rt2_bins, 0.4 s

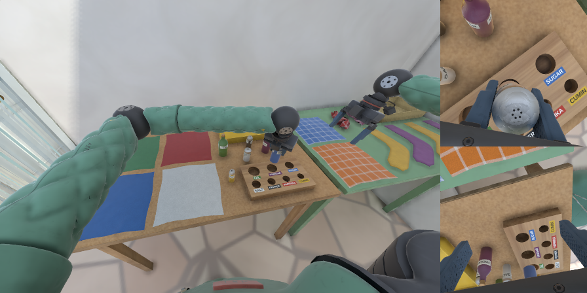R 522 -638 213, 2 29 -96, -100 5 0, 110. L 541 -367 145, 24 -29 -93, -76 -65 0, 40. Base. Head -12 42. Camera 142 -26 593, 72 -15 -68, -21 -98 0

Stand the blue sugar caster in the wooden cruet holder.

0 128 128 128 128 128 128 0 126 111 126 128 128 126 175 128 128 128 128 128
